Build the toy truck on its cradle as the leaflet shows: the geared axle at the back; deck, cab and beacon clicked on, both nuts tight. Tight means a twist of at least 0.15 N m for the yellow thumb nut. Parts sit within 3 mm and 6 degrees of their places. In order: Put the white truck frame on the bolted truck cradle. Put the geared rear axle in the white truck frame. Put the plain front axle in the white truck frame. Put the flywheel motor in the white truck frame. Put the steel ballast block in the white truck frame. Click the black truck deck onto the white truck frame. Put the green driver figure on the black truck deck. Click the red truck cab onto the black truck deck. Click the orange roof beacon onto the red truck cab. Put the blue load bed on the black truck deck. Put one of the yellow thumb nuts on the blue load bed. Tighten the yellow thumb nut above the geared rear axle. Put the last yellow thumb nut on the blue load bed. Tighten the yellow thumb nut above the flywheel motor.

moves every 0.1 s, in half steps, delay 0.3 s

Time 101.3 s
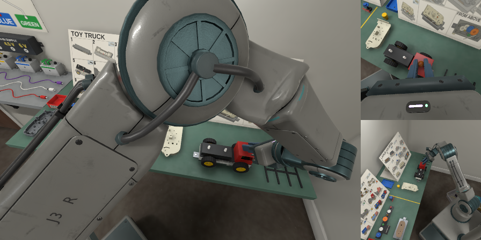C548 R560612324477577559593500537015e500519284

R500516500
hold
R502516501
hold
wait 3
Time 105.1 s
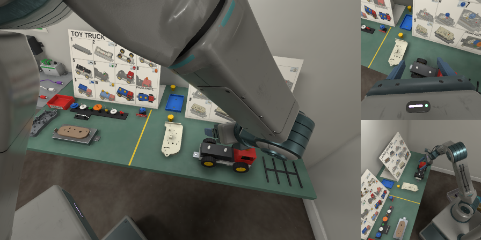C548 R530595331486575565598499522085e472495277

R422508586504522501500
R428518591504520501500
R436530595504518501500e466516545
R447542596504516498500e470530563
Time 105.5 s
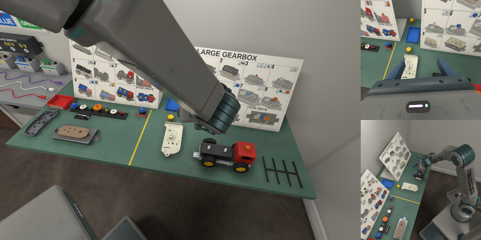C548 R511595348497572569600500505085e460491275

R457554597504512498500e475542575
R467560597503510500500e479554583
R477564598503510500500
R484566595504510498500
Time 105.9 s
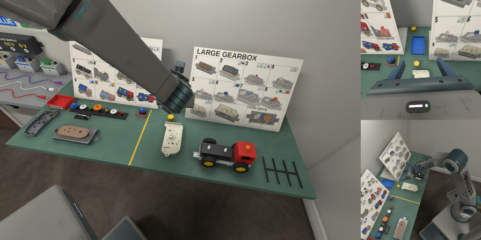C548 R499603366504570571600500494085e454494283

R497560586504508498500
R509548574
R517534552503504500500
R515522533
